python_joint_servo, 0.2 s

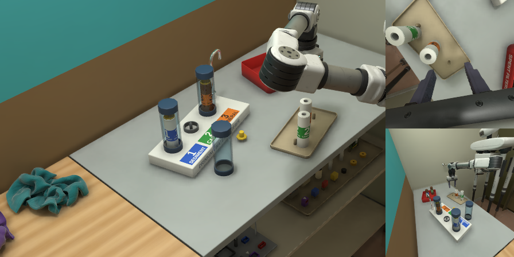R joints -61 109 83 129 71 83 -148, 602 -41 1016, 1 -1 -100, 98 -17 2, 54. Torso joints 666. Base. Camera -278 1194 1949, 61 -53 -59, -70 -71 -8
arm.servo_j([-1.073, 1.905, 1.443, 2.256, 1.243, 1.443, -2.583])
arm.gripper.move(0.054)
torso.move(0.666)
base.move(0.000, 0.000, 0.000)

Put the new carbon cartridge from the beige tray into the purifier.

arm.servo_j([-1.249, 1.896, 1.397, 2.371, 1.232, 1.451, -2.606])
torso.move(0.665)
